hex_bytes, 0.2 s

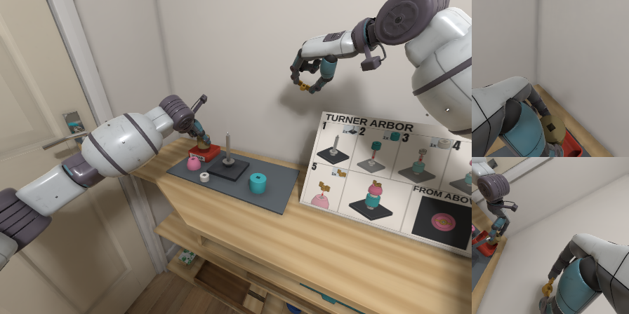R 209 87 592, 1 79 61, -77 -39 51, 20, tips 22 30 153, 23 85 154, 9 56 78. L -146 333 736, 45 81 39, 66 -1 -75, 31, tips 21 -22 153, 22 -93 154, 9 -55 79. Base. Head 9 30. Camera 432, 0 50 86, 100 0 0

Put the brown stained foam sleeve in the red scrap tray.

800800800800800800F508008008008008008008008008007F0800815800800800DDC800800800800800800800800800800800800800800
